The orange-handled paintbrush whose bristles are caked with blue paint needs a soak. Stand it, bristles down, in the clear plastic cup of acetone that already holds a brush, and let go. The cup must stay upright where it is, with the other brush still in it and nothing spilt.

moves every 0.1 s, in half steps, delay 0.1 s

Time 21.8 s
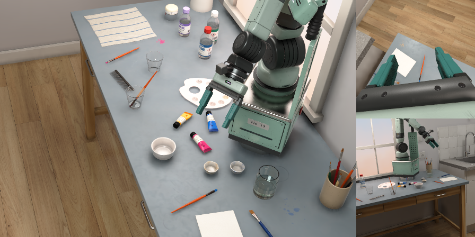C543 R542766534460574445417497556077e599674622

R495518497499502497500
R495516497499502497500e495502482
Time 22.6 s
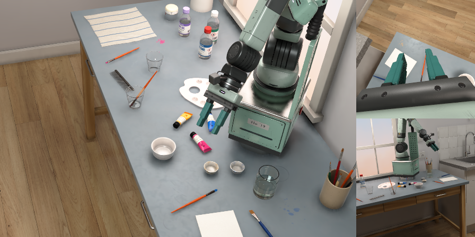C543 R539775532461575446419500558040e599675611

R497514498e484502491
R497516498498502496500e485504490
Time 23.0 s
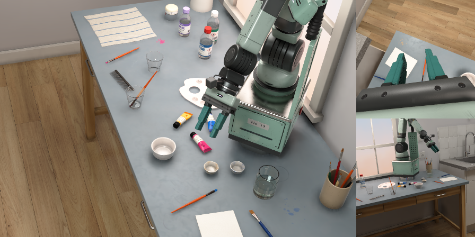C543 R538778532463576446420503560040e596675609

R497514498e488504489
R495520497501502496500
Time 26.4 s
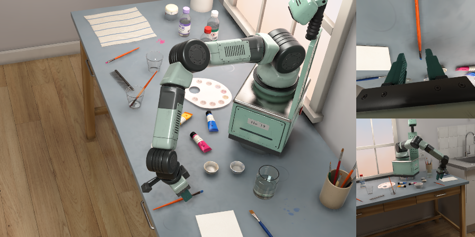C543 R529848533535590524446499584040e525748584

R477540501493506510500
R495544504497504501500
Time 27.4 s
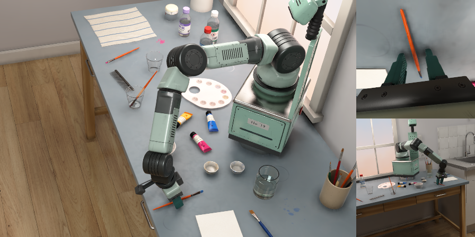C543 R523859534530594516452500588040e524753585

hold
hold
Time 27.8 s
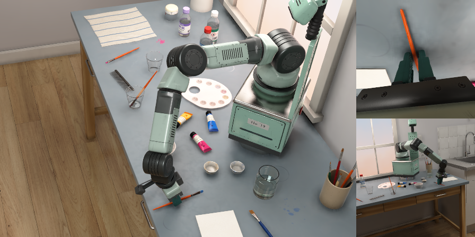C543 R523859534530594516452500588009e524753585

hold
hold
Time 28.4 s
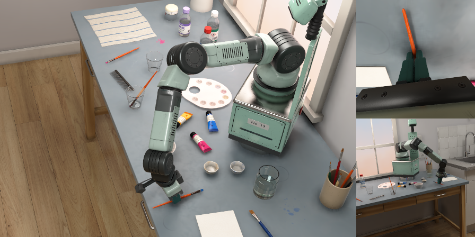C543 R523856534529594516451500587006e524752586

R478414543511488530500
R469412563516490540500
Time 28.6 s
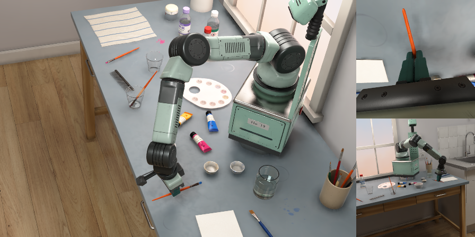C543 R521849537521596520448494585006e525744587

R461414578520492545500
R456424589519496547500
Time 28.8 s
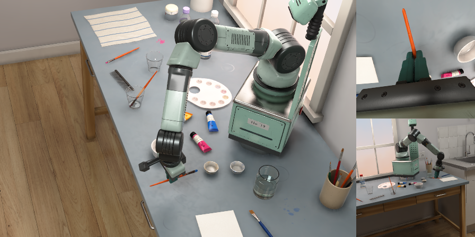C543 R518839544505596526447481583006e529731588

R454432595516500547500
R456440600514502546500
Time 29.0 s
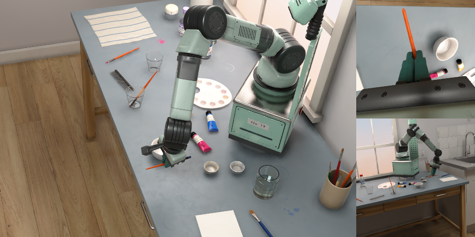C543 R514833551492595531450470581006e535720589

R453444604511504544500
R454454602506506541500
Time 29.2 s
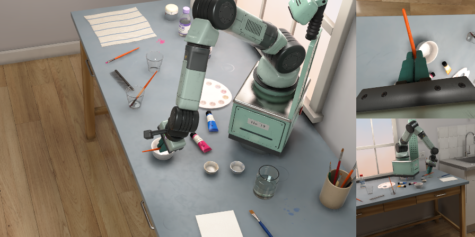C543 R509827562476591535456458579006e540711591

R453458608505510539500
R457464606501512537500
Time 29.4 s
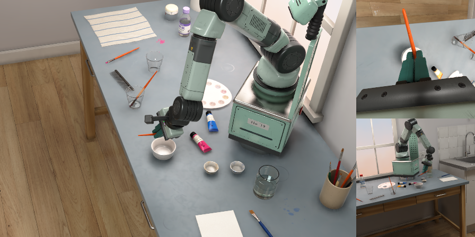C543 R503821576461584538467449579006e545704593

R455466608498514535500
R454470609495516533500
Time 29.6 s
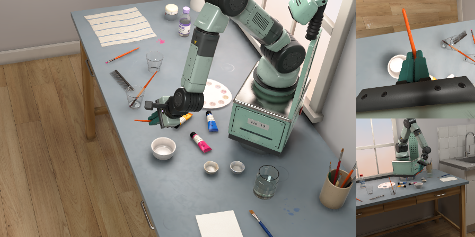C543 R499817587452578540478445581006e548700595

R456474610493518532500
R456480613489520531500
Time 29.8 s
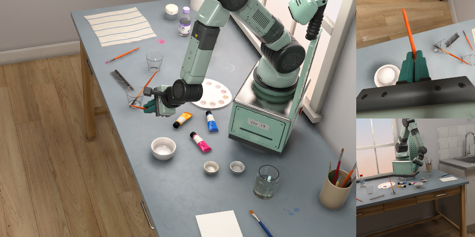C543 R494814599446573542489445583006e549698599

R457484609487520530500
R456488613485522529500
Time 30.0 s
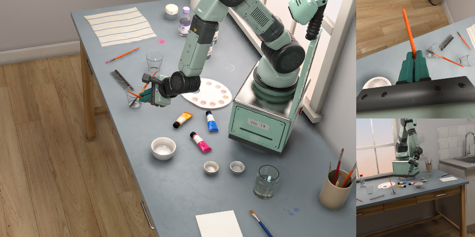C543 R490812607442570542498447585006e549696603

R458492612485522529500
R459496613484524528500
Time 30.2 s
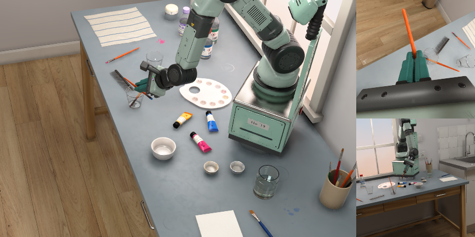C543 R485811622438565544513454588006e548696609

R460500608482524526500
R463504593484520523500
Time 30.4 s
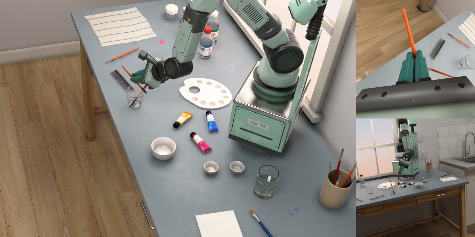C543 R480810633436562545525461589006e545697615

R468510582486516520500
R478510560491514513500
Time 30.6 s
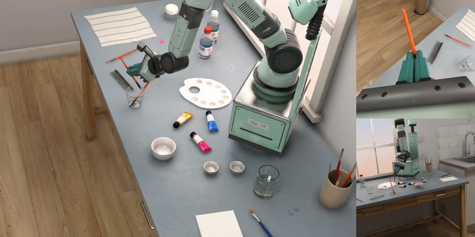C543 R477811643434559546534469589006e543699621

R485510543494510508500
R493504522
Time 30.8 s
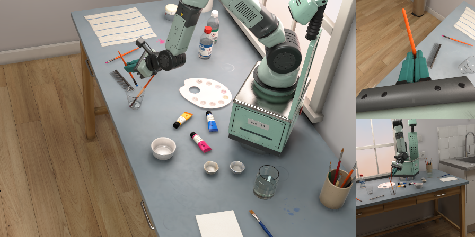C543 R475812649434558547539473588006e541701626

hold
hold
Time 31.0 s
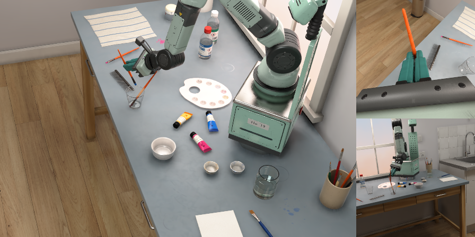C543 R474813651434558548541474588006e540702627

hold
hold
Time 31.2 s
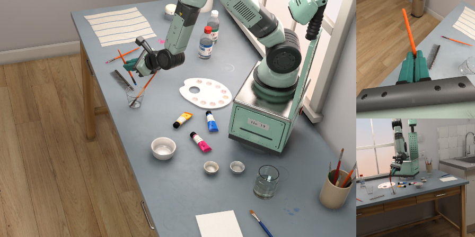C543 R474813651434558548541474588006e540702627

R499516497
R498534496501500498500
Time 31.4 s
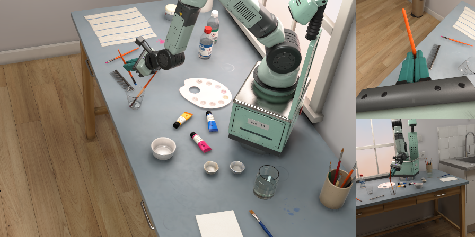C543 R474813651434557548541474588006e540702627

R497550498
R498560499
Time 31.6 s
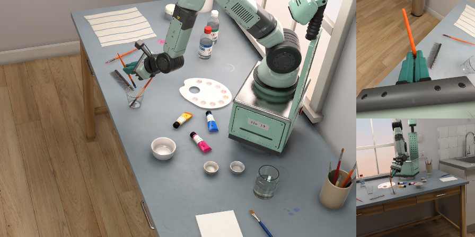C543 R474817650434558548540473587006e537705627

R500564500
R500556500
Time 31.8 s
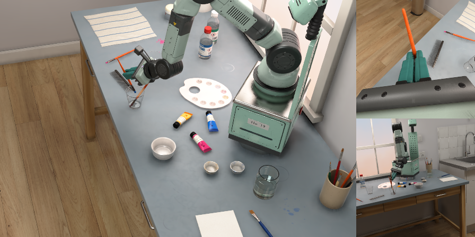C543 R473822650434558548540473587006e533710628

R500546500
R498536499
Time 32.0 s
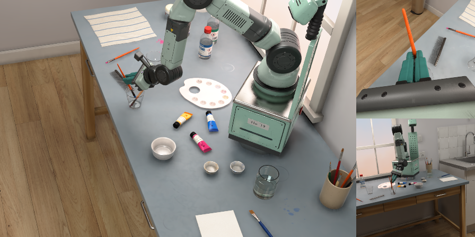C543 R473830650434558548540473587006e530715628

R500528500
R501520498
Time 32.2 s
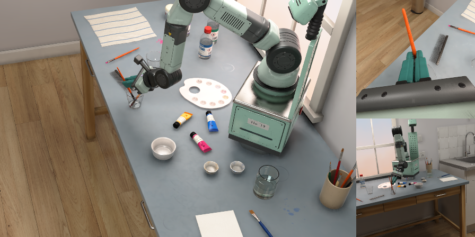C543 R473833650434558548540473587006e527719628

R500510500
hold
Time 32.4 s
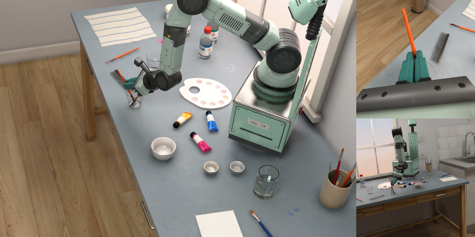C543 R473835650434558548540473587006e526721628

hold
hold
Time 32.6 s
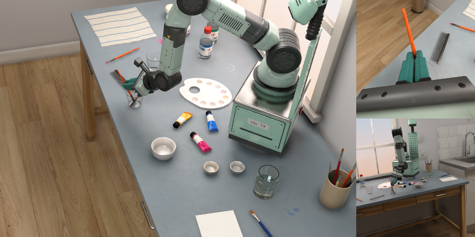C543 R473835650434558548540473587006e526721628

R500500500500500500534
hold
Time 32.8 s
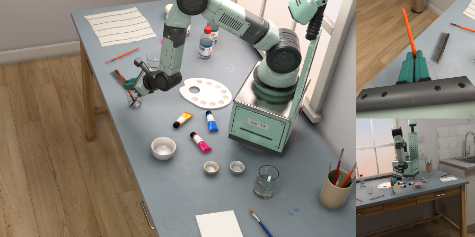C543 R473835650434558548540473587006e526721628

hold
hold
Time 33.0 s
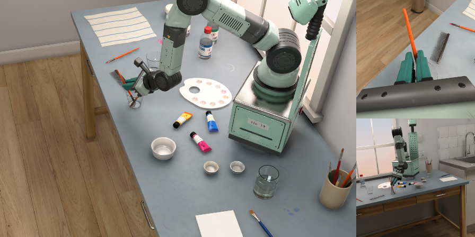C543 R473835650434558548540473587017e526721628

hold
hold
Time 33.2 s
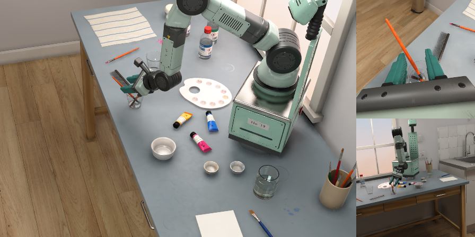C543 R473835650434558548540473587040e526721628

R504496498
R514488490
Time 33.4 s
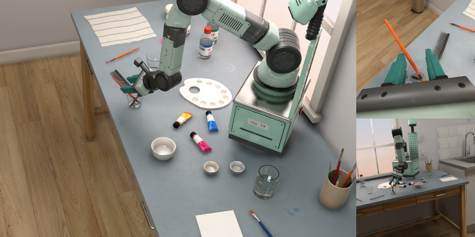C543 R473835650434558548540473587040e526721628

R525478481
R539466471
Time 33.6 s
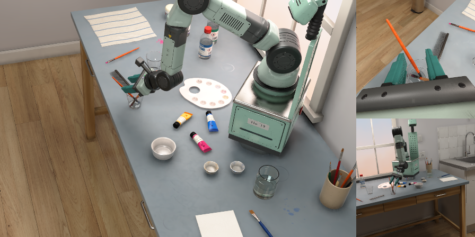C543 R475834649434558548540473588040e526720628

R546452464
R555444458
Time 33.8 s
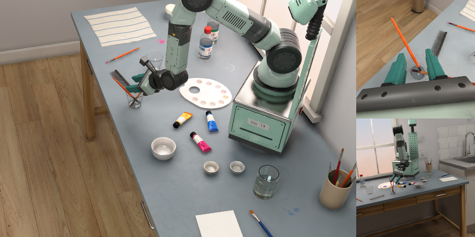C543 R478831647434558548540473588040e529716626

R559438456
R556440461
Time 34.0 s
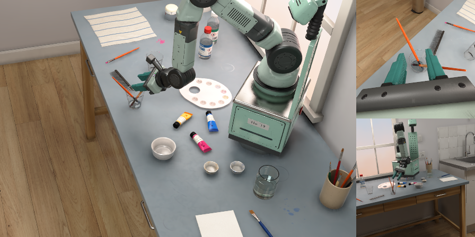C543 R486823641434558548540473588040e533710623

R546444468
R531456475
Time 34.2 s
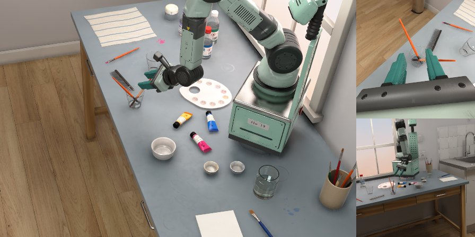C543 R492817637434558548540473588040e538704620

R516470487
R506486495
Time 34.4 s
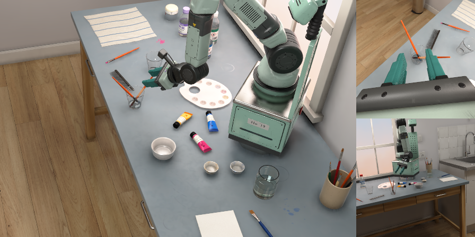C543 R494813635434558548540473588040e543699619

hold
R500500500
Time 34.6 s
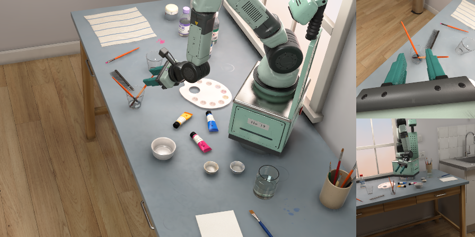C543 R495811635434558548540473587040e545698618

hold
hold
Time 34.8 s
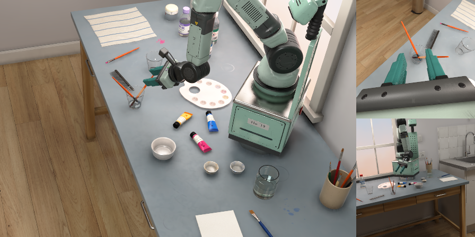C543 R495811635434558548540473587040e545698618

hold
hold
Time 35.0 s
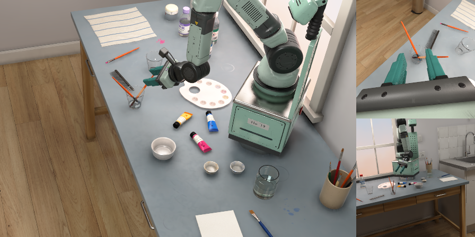C543 R495811635434558548540473587040e545697618

hold
hold
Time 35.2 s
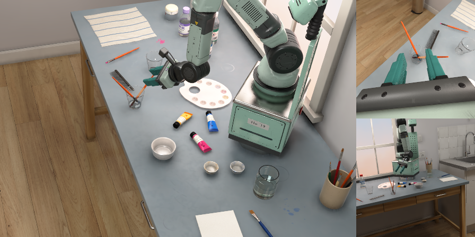C543 R495811635434558548540473587040e545697618

hold
hold
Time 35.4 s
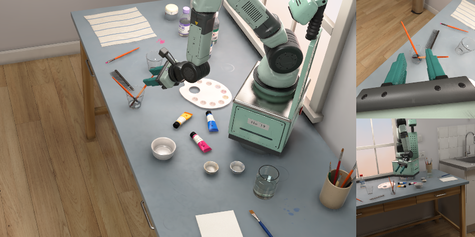C543 R495811635434558548540473587040e545697618

hold
hold
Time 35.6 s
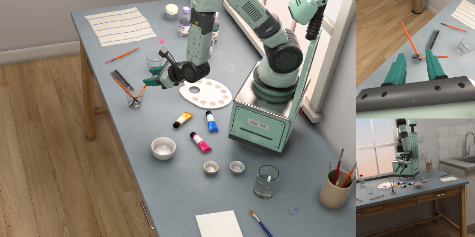C543 R495811635434558548540473587040e545697618

hold
hold
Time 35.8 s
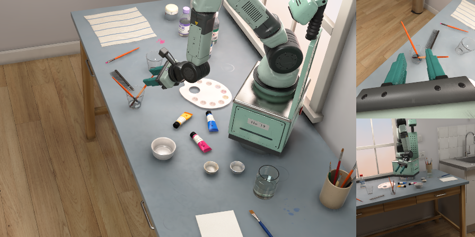C543 R495811635434558548540473587040e545697618

hold
hold
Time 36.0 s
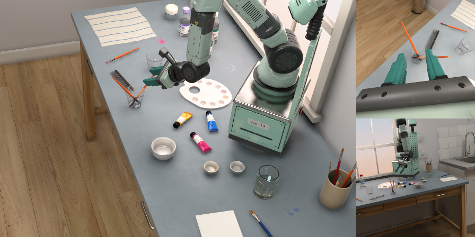C543 R495811635434558548540473587040e545697618

done
